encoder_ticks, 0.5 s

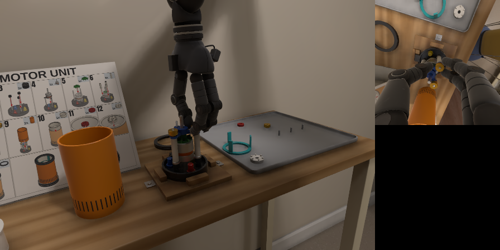R joints 93 26 -116 126 -69 -12 16, 530 -71 130, 0 -1 -100, -99 16 0, 18, tips 0 -22 176, 15 19 178, -15 19 178. Torso joints 895. Base. Camera 163 308 307, 68 -66 -32, -71 -70 -7
3108,2349,726,3486,1268,1910,2235,18,0,-22,176,15,19,178,-15,19,178,895,0,0,2048

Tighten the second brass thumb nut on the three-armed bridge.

3108,2349,726,3486,1268,1910,2236,11,0,-14,176,15,18,178,-15,19,178,895,0,0,2048
